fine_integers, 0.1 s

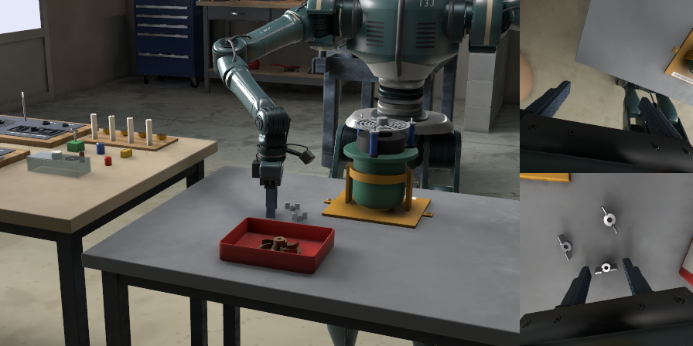R 510 -250 20, -1 0 -100, 99 15 -1, 52. L 299 373 310, 0 0 -100, 0 -100 0, 110. Base. Camera 2080 114 599, -93 -23 -29, -24 97 0
51040,-25012,2049,-20405,-23825,115,5187,29869,37300,30975,-31409,-36,-27,11000,0,0,0

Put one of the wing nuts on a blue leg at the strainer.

51037,-25005,2066,-20405,-23826,113,1187,29867,37298,30976,-31410,-36,-27,11000,9,-4,-2
